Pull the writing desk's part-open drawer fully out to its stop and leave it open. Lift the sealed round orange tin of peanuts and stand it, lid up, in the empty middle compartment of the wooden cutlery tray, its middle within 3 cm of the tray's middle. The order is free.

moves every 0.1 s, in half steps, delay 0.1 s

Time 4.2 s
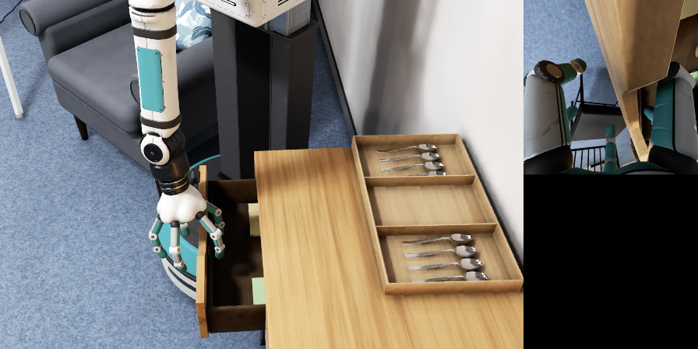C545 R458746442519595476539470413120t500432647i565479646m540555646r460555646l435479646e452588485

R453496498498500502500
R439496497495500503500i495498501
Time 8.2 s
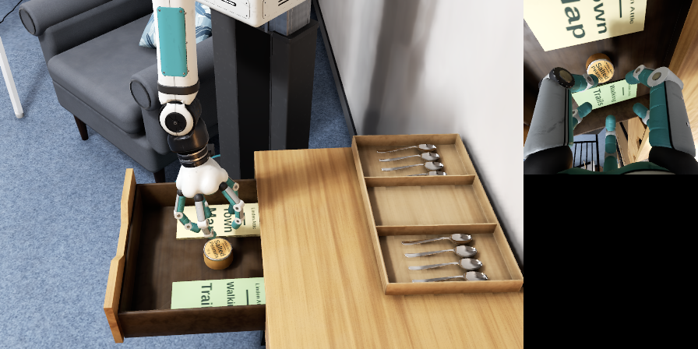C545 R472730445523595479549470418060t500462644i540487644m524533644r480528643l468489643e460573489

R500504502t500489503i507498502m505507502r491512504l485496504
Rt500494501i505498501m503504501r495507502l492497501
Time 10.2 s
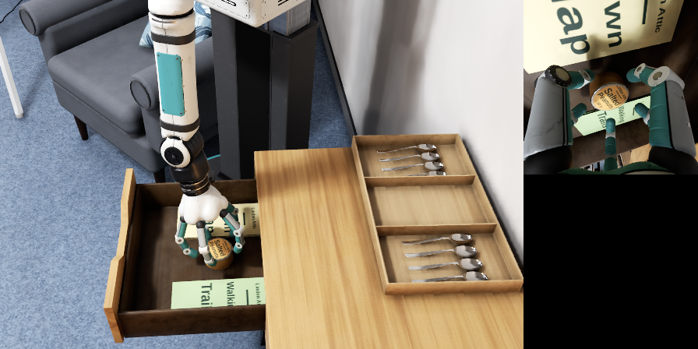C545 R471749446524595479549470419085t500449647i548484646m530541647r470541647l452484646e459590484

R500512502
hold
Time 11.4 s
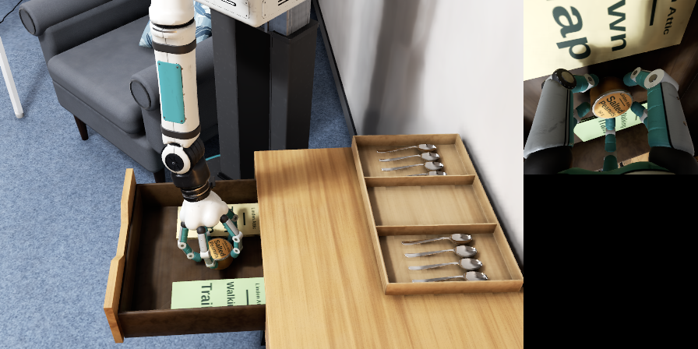C545 R471753445524595479549470419066t500459647i541487646m525533647r476532647l460487646e459594483

Rt500505500i496502500m496495500r504496500l504501500
R500500502t500499500i496502500m499500499r501500499l504501500
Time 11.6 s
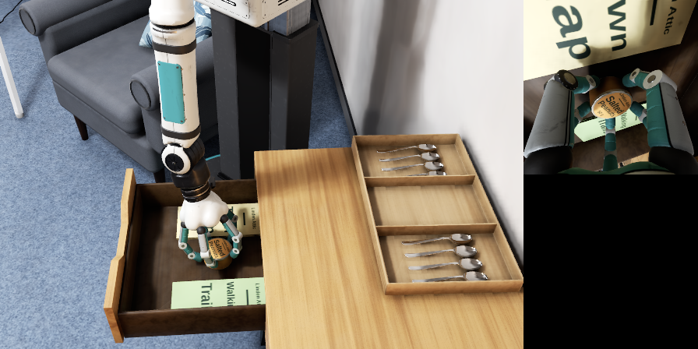C545 R471753445524595479549470419063t500461647i538488646m524532647r477532647l462488646e459594483

Rt500499500i496501500l504501500
Ri496501500m500500499r500500499l500500501
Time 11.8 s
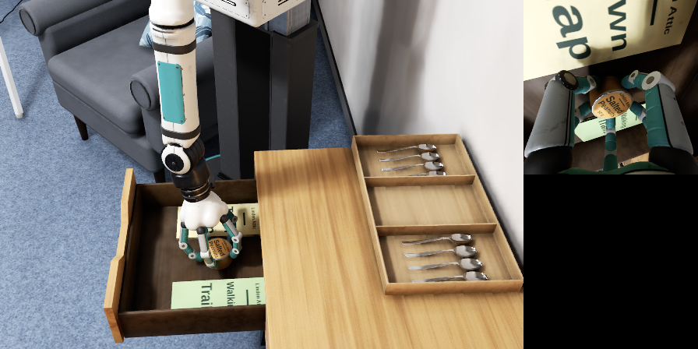C545 R471753445523595479549470419064t500460647i537488646m524533647r477532647l463488647e459594483

Rt500505499i496501499m496494499r504494499l504502499
R500496502t500512496i487504495m490486495r510487495l513504495
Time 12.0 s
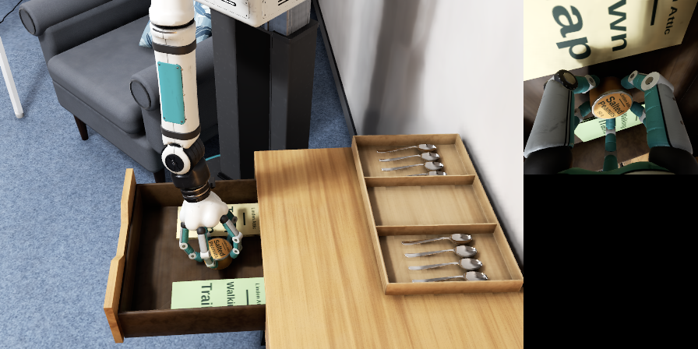C545 R471753445523595479549470419065t500460647i536489647m524533647r477532647l463488647e459594483

R500484502t500517494i479506491m485480491r515480491l522507491
R500468502t500518493i478507490m485480490r515480490l523507490
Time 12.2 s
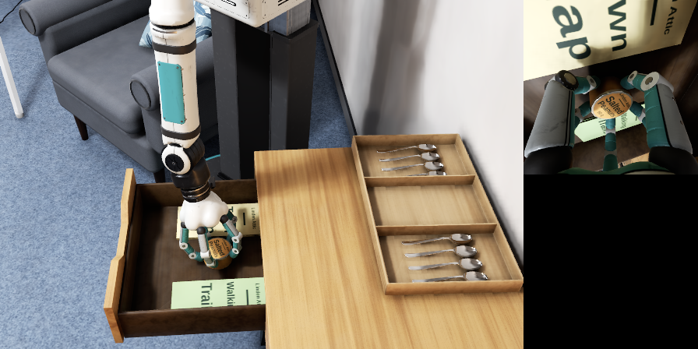C545 R471753445523595479549470419061t500461646i535489646m523531646r478530646l464488646e459594483

R500448502t500517494i479507491
R501432504
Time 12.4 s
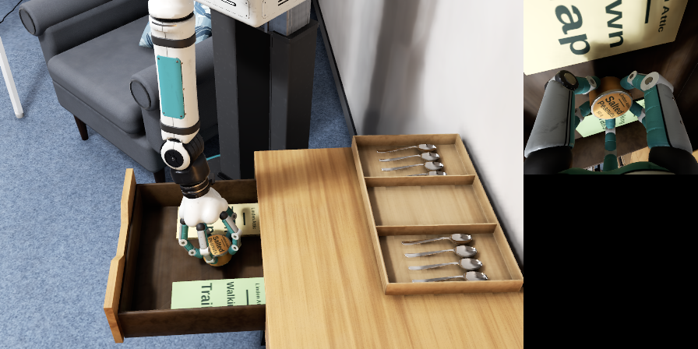C545 R471749445523595479549470418060t500462646i535488646m523531646r478530646l465488646e459591483

R501418504
R502408502
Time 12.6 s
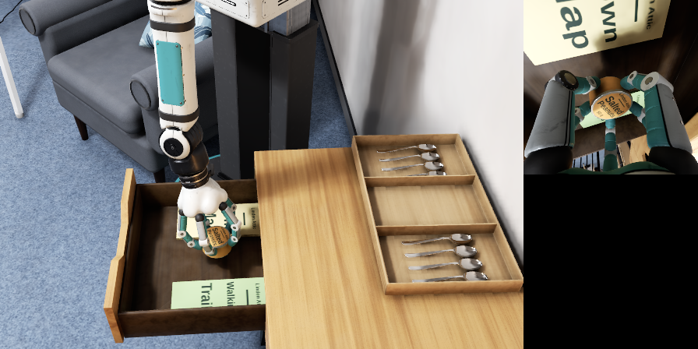C545 R471741445523595479549469419060t500462646i535488646m522530646r478530646l465488646e459585485

R502402502
R505404503
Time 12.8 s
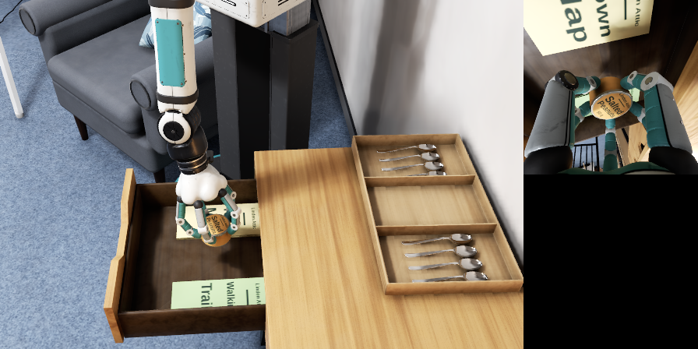C545 R471731445523595478549469419059t500462646i535488646m522530646r478530646l465488646e459576488

R511410505500500500500
R516422503
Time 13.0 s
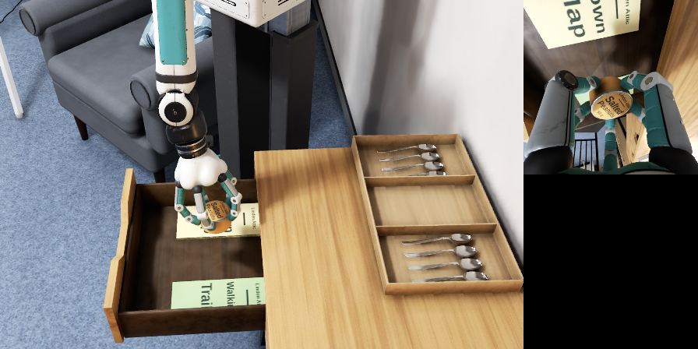C545 R473718445523595478549469419059t500462646i535488646m522530646r478530646l465488646e461563494

R516442503
R511460505
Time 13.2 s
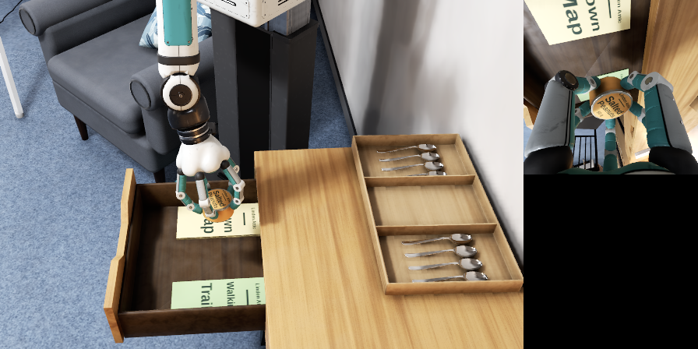C545 R474713445523595478549469419059t500462646i535488646m522530646r478530646l465488646e462560496

R505480503
hold
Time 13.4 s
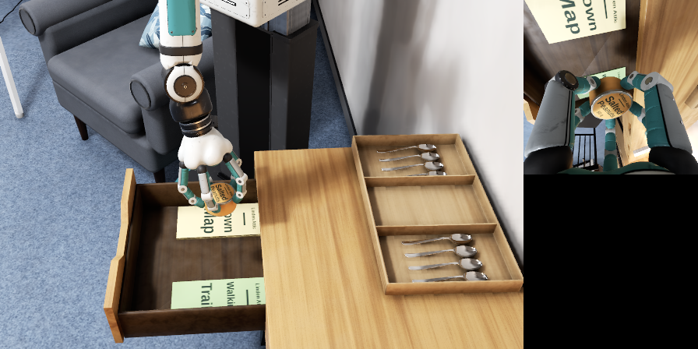C545 R475709446523595478549469419059t500462646i535488646m522530646r478530646l465488646e463556499

R500498502
hold
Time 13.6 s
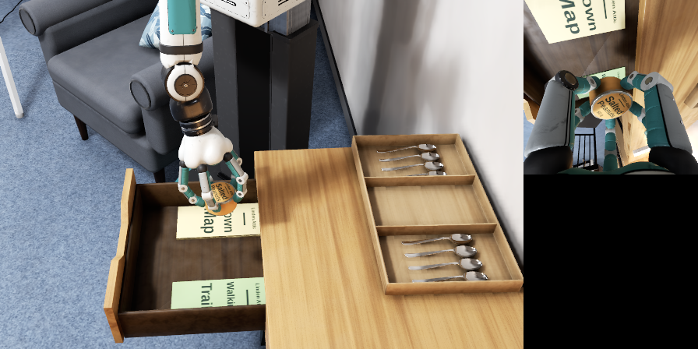C545 R475709446523595479549470419059t500462646i535488646m522530646r478530646l465488646e463556499

R503496503
R518492504
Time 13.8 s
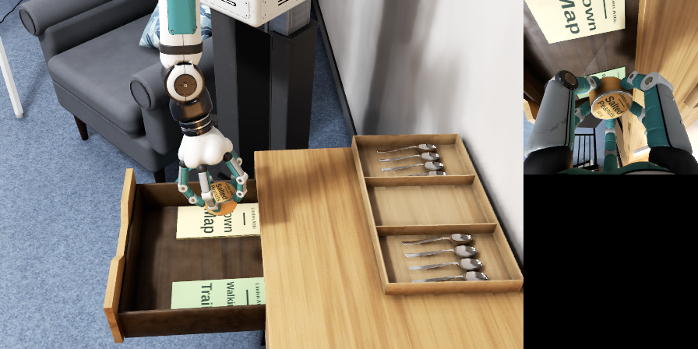C545 R475709446523595479549469419059t500462646i535488646m522530646r478530646l465488646e463556499

R538486506502498500500
R564478508502494500500
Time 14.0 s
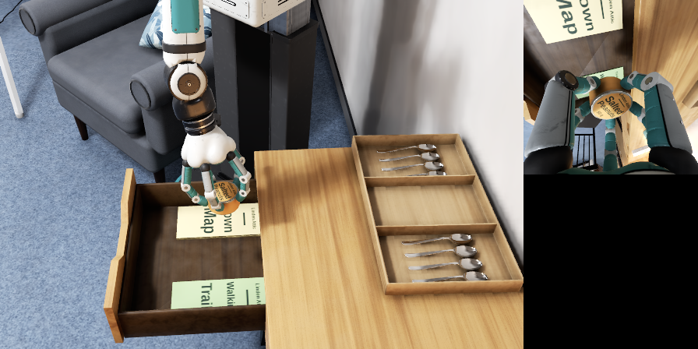C545 R479708446523595479550470419059t500462646i535488646m522530646r478530646l465488646e465555500

R586470509500492500500
R598468509498492500500
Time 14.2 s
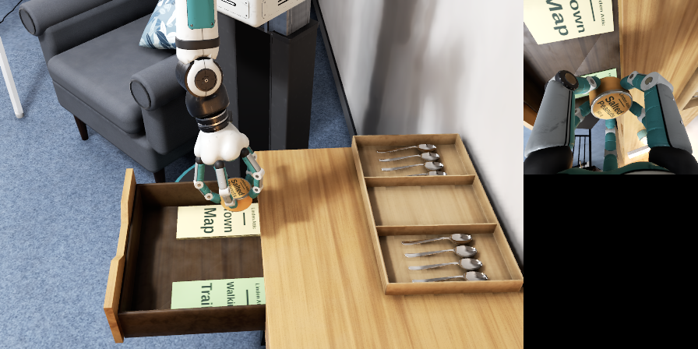C545 R488705446524595480552470420059t500462646i535488646m522530646r478530646l465488646e471553502

R604470511500494500500
R608474512500494500500
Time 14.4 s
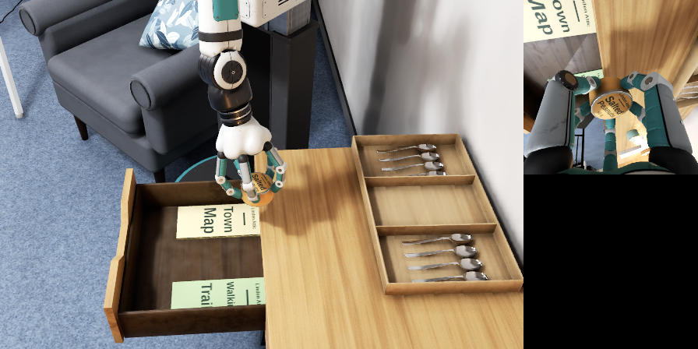C545 R496703447524595480554470421059t500462646i535488646m522530646r478530646l465488646e474552503

R608480512500494500500
R608484512498494500500
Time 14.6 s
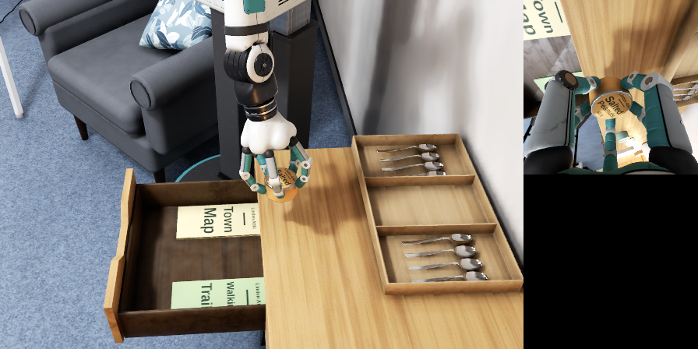C545 R508701448524595481556471422059t500462646i535488646m522530646r478530646l465488646e481550505

R608488510498494498500
R608492510500494498500
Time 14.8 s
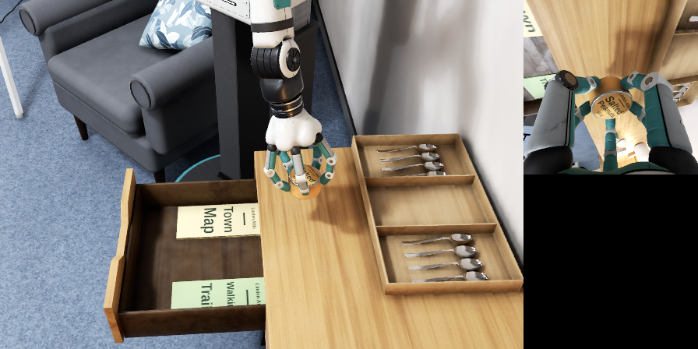C545 R523699449524595481558470424059t500462646i535488646m522530646r478530646l465488646e490550508

R608496510500494498500
R610498510500494498500
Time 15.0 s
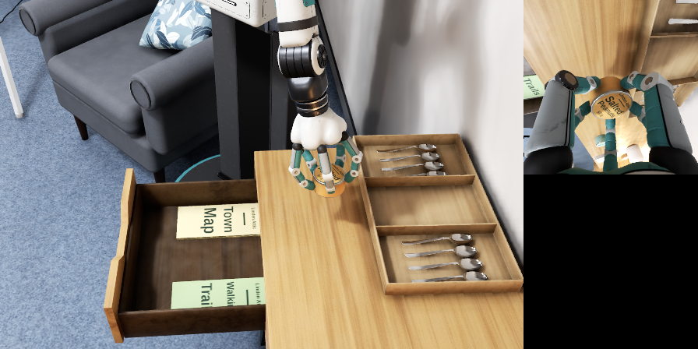C545 R535699450525595482559470425059t500462646i535488646m522530646r478530646l465488646e496552509

R610498510500494498500
R608496510498494498500
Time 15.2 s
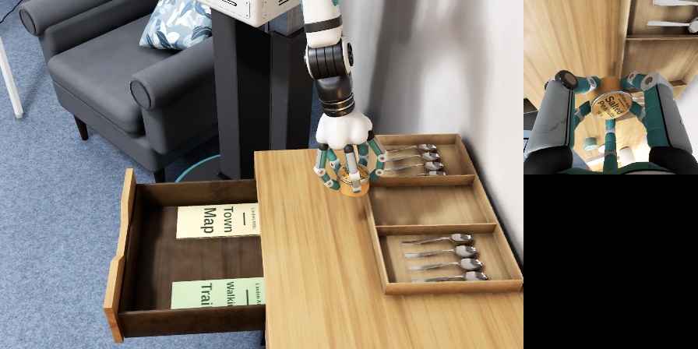C545 R547699450526595483561470427059t500462646i535488646m522530646r478530646l465488646e502554510

R608496512498494498500
R608496512500494498500
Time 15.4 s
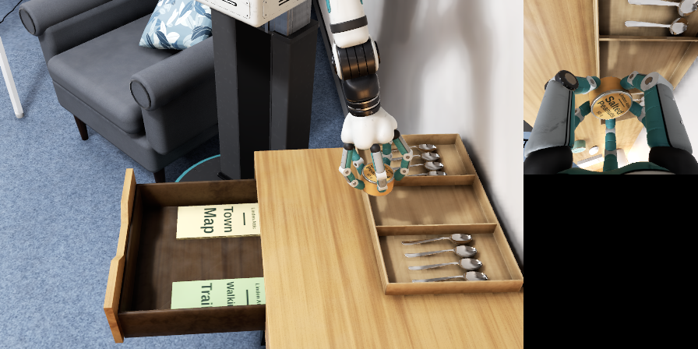C545 R556699451526595483562469428059t500462646i535488646m522530646r478530646l465488646e505555511

R607500509500494498500
R592512508498494498500
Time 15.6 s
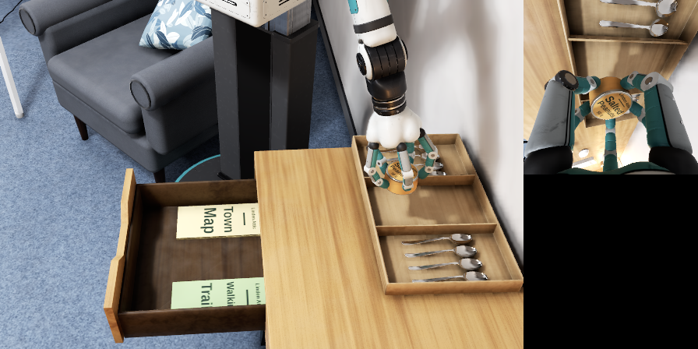C545 R571699452527595484564470429059t500462646i535488646m522530646r478530646l465488646e513560512

R576528507
R550548505500498500500i480507492m487481491l522506491
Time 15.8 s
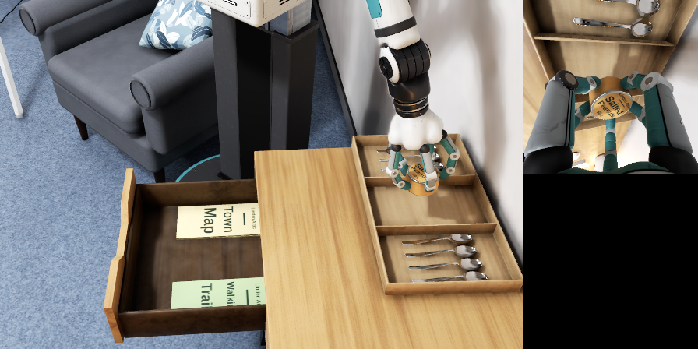C545 R578701452528595484565469431059t500462646i535488646m522530646r478530646l465488646e516562513

R526560504
R508558502
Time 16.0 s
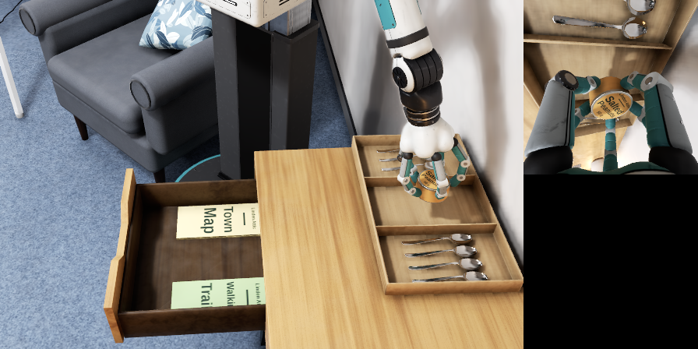C545 R583709453527595484566470431059t500462646i535488646m523530646r478530646l465488646e521571511

R500546502
R498534502
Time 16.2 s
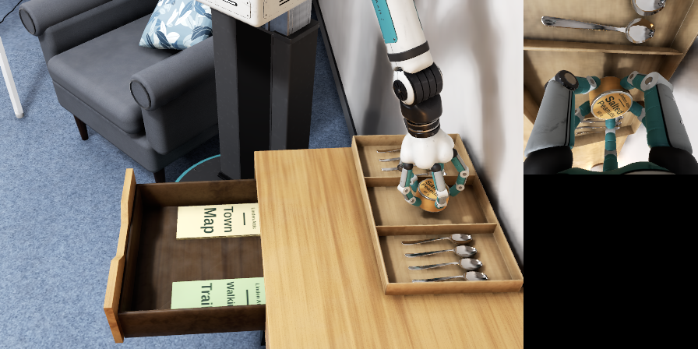C545 R583713453527595484565470431059t500462646i535488646m523530646r478530646l465488646e522573510

R498524502
R498510500
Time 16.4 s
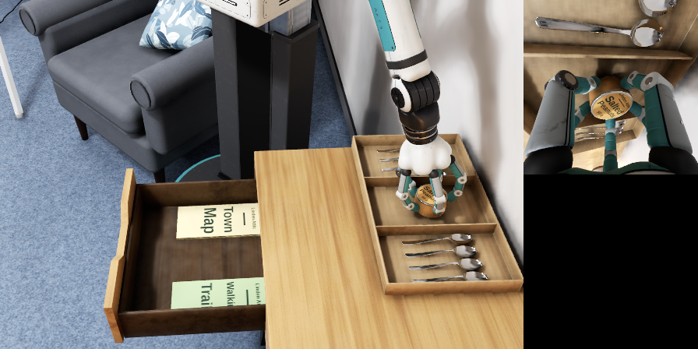C545 R583717453527595484565470431059t500462646i535488646m523530646r478530646l465488646e523576509

hold
hold
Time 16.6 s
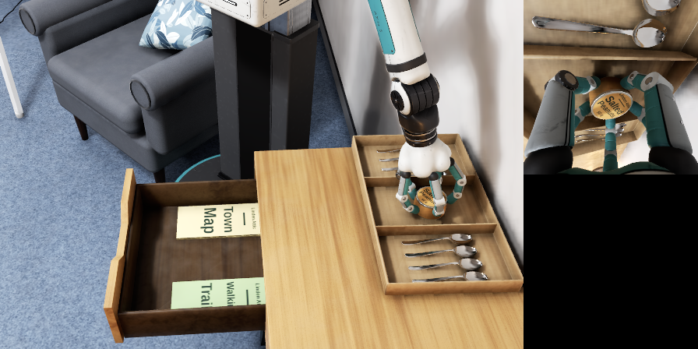C545 R583718453527595484565469431059t500462646i535488646m523530646r478530646l465488646e523577509

R498500502
hold
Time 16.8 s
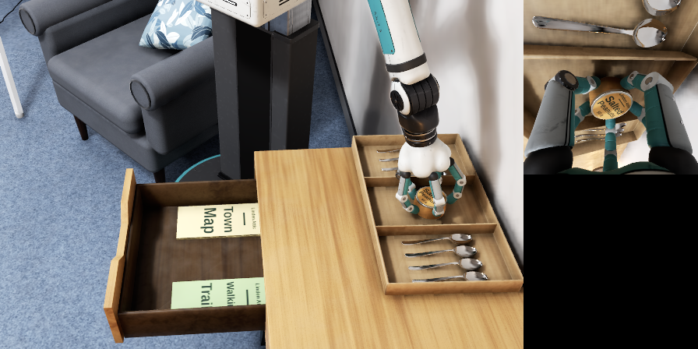C545 R583718453527595484565469431059t500462646i535488646m523530646r478530646l465488646e523577509

hold
R498498502t500509497i489503497m493490496r508490496l511503496
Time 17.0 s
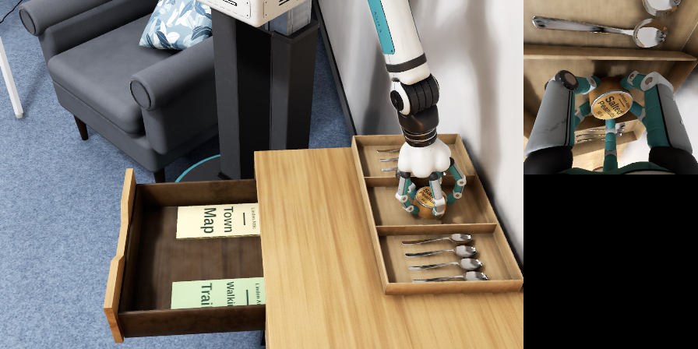C545 R583718453527595484565469431059t500462646i535489646m523530646r478530646l465488646e523577509

R498496502t500499500i499500500m500499500r500499500l501500500
Ri501500500m500501500r500501500l499500500
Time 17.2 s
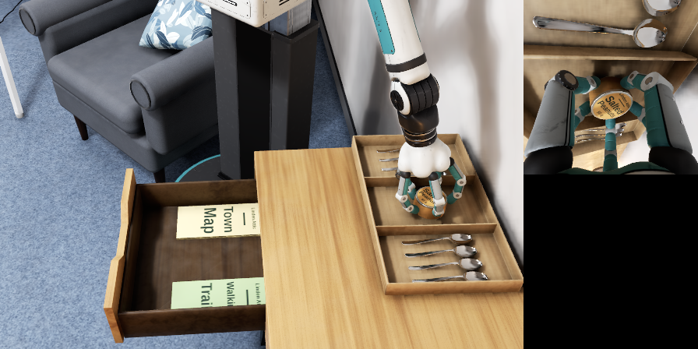C545 R583718453527595484565469431061t500461646i536488646m523531646r478530646l464488646e523577509

Rr500501500
Rt500500499m500501500r500501500
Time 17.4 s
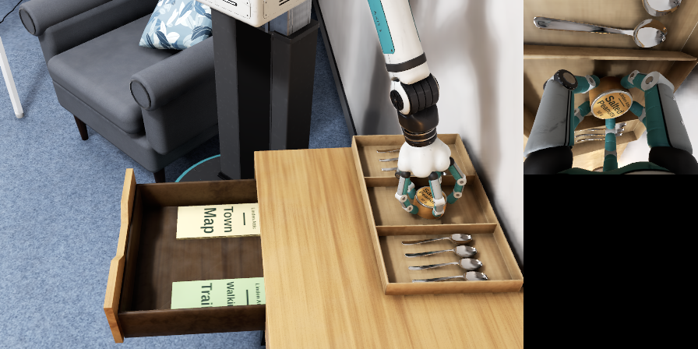C545 R583718453527595484565469431064t500460647i537488646m524532646r477531647l463488647e523577509

R500494502t500499500i501500500l499500500
R500480502t500495500i505498500m503503500r497504500l495498500
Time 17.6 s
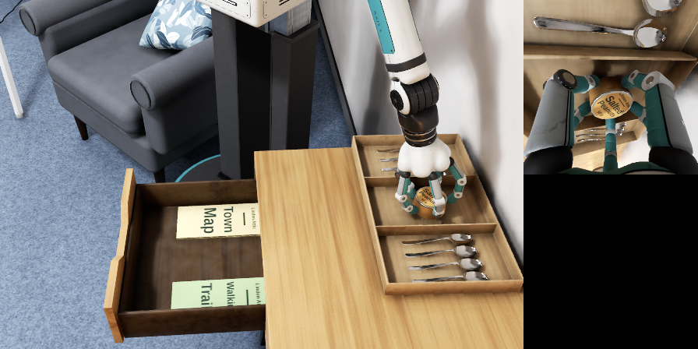C545 R583717453527595484565469431064t500459646i537488646m524533646r477532647l463488647e523577509

R500462502t500492501i510497500m505507500r494508500l490497500
R498448502t500489500i511496500m506509500r493510500l489496500
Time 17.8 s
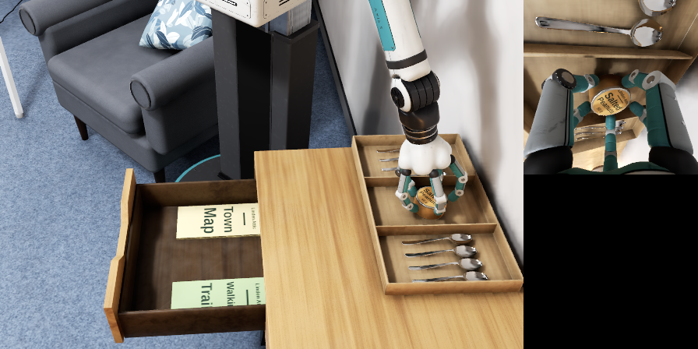C545 R583715453528595484565469431068t500457646i539487646m525534646r476533647l460487647e523576509

R496440501t500489500i512496500m507510500r493510500l488497500
R493426505t500489500i511497500m507510500r493510500l489497500
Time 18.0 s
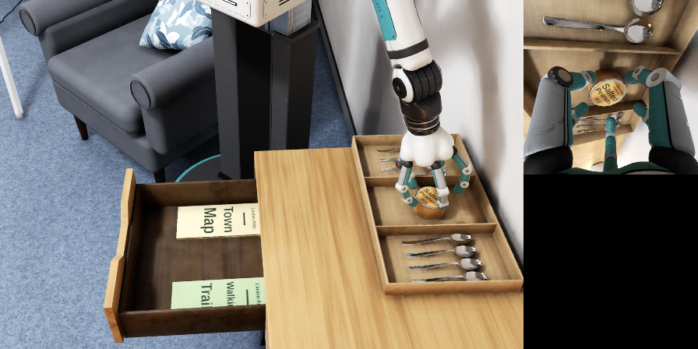C545 R583708453528595484565469431086t500448647i548484646m530541647r470541647l452484647e521570511

R487414513t500491500i509497500m506508500r494508500l491497500
R473414529i506498500l494498500
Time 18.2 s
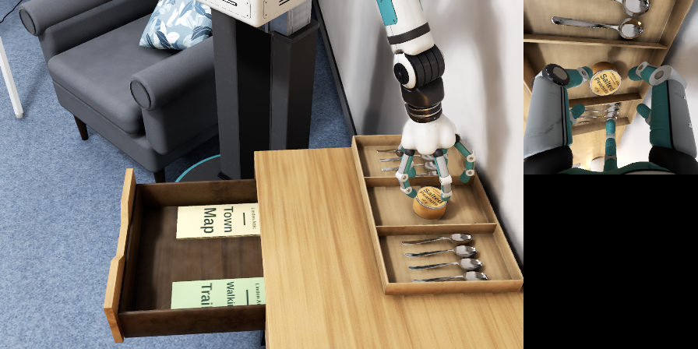C545 R582701453528595484565469431096t500443647i553483646m533545647r467545647l447483647e520566513

R458422542
R450432548
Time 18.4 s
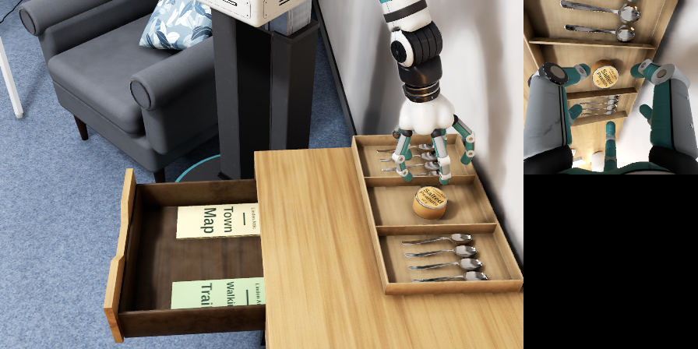C545 R579692457528595484565469431104t500440647i556482646m535548647r465548647l444482647e516558516

R450442548
R461460538
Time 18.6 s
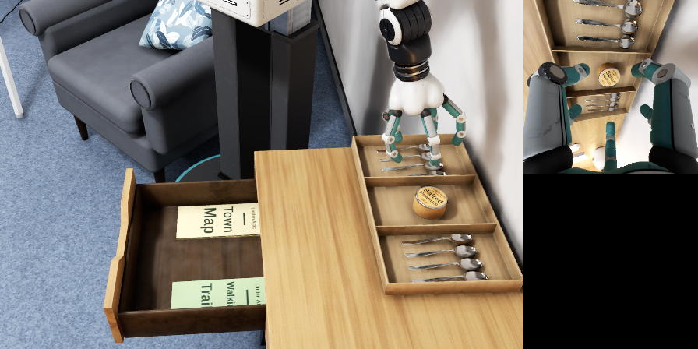C545 R574685462528595483565469431105t500439647i557481646m535548647r465549647l443481647e512550521

R474474525
R487488513
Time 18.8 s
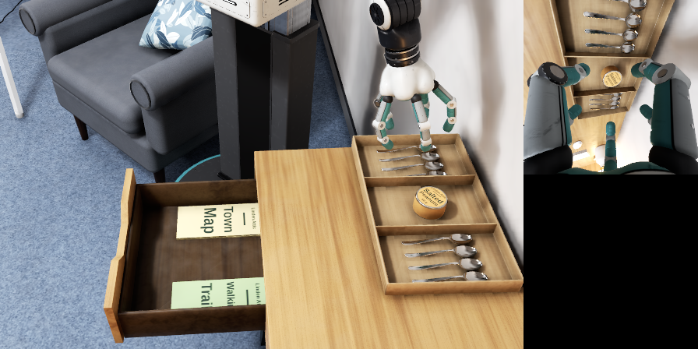C545 R570681467528595484565469431105t500439647i557481646m536548647r465549647l443481647e507544526

R495494505
hold
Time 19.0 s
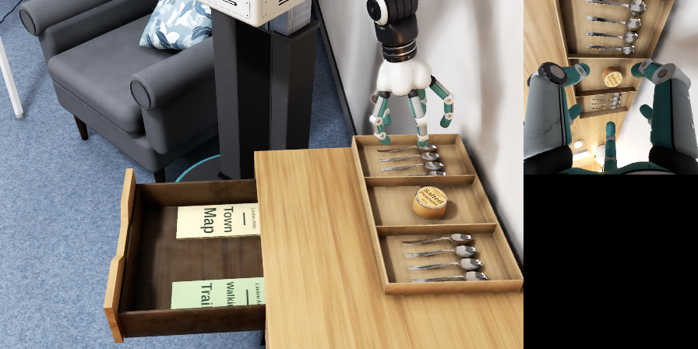C545 R569680467528595484565469431105t500439647i557481646m536548647r465549647l443481647e507543526

hold
hold
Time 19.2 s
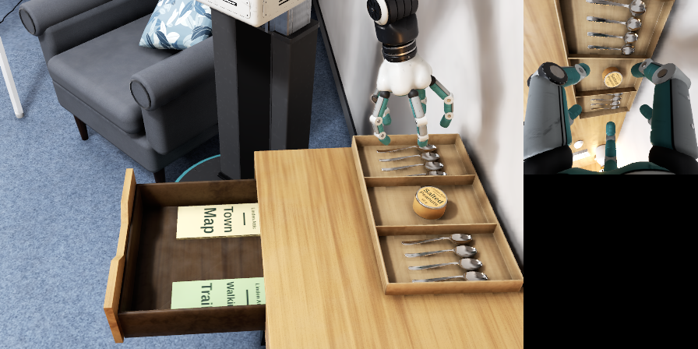C545 R569680467528595484565469431105t500439647i557481646m536548647r465549647l443481647e507543526

hold
R496500499
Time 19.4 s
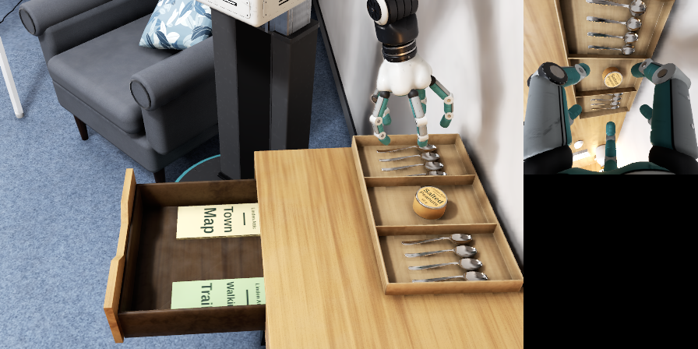C545 R569680467528595484565469431105t500439647i557481646m536548647r465549647l443481647e507543526

hold
hold
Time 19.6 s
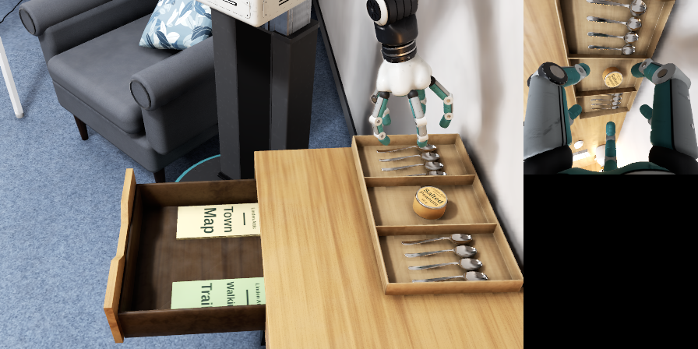C545 R569681467528595484565469431105t500439647i557481646m536548647r465549647l443481647e507543526

hold
hold
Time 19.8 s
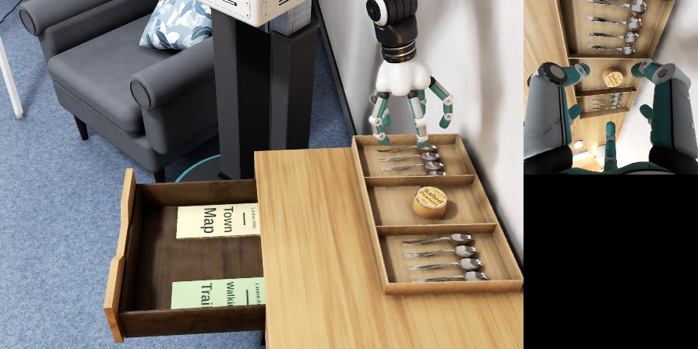C545 R569681467528595484565469431105t500439647i557481646m536548647r465549647l443481647e507543526

hold
hold
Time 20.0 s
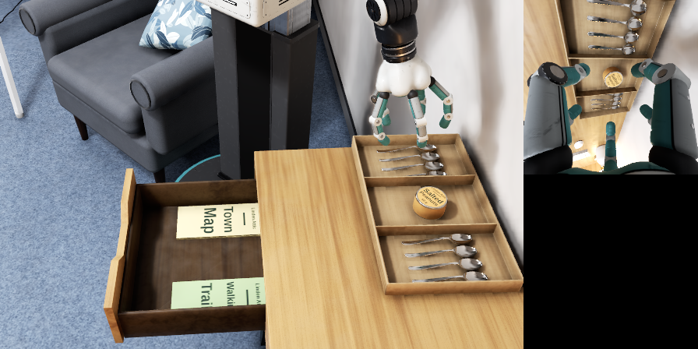C545 R569681467528595484565469431105t500439647i557481646m536548647r465549647l443481647e507543526

hold
hold
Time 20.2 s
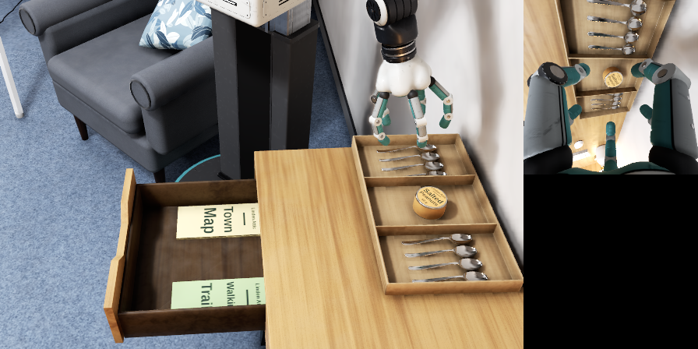C545 R569681467528595484565469431105t500439647i557481646m536548647r465549647l443481647e507543526

hold
hold
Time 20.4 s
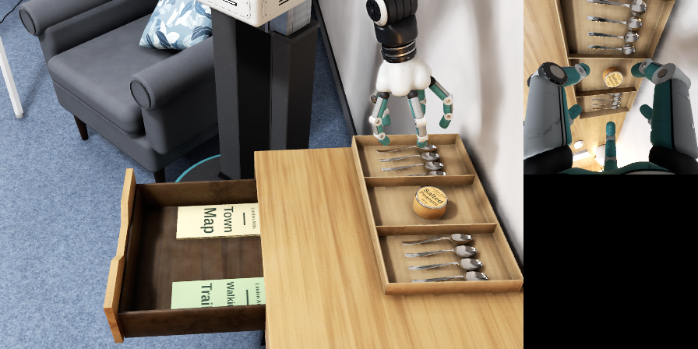C545 R569681467528595484565469431105t500439647i557481646m536548647r465549647l443481647e507543526

hold
hold
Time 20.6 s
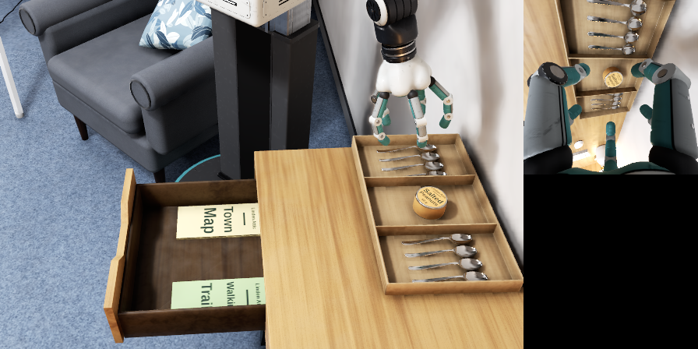C545 R569681467528595484565469431105t500439647i557481646m536548647r465549647l443481647e507543526

hold
hold
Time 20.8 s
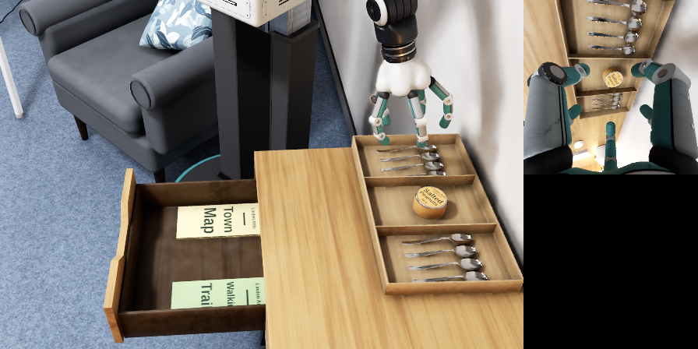C545 R569681467528595484565469431105t500439647i557481646m536548647r465549647l443481647e507543526

hold
hold
